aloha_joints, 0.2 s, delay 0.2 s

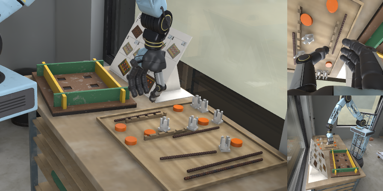R joints 18 43 15 107 -11 32 -84, 701 -42 909, 0 8 -100, 5 100 8, 36, tips 0 -31 176, 30 29 178, 0 29 178, -30 29 178. Torso joints 569. Camera -492 -1059 1556, 70 60 -39, 67 -74 6
[0.306, 0.744, 0.270, 1.862, -0.197, 0.566, -1.459, 0.24, 0.000, -0.031, 0.176, 0.030, 0.029, 0.178, 0.000, 0.029, 0.178, -0.030, 0.029, 0.178, 0.569]

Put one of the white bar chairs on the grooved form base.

[0.443, 0.753, 0.279, 1.852, -0.244, 0.587, -1.608, 0.24, 0.000, -0.031, 0.176, 0.030, 0.029, 0.178, 0.000, 0.029, 0.178, -0.030, 0.029, 0.177, 0.569]
